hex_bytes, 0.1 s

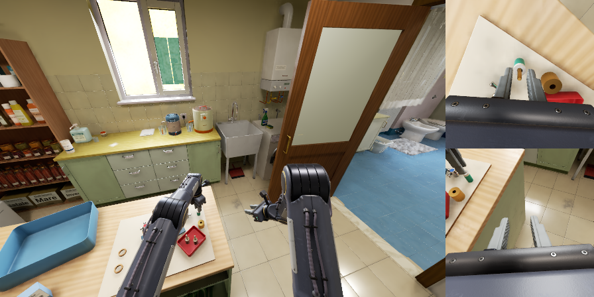R 144 682 521, -51 64 57, 75 0 66, 34. L -148 754 583, 0 100 0, 71 0 -71, 23. Base. Camera 822, 0 51 86, 100 0 0

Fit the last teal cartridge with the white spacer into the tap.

800800800800800800B0E7FF800813800800800CAD800800800
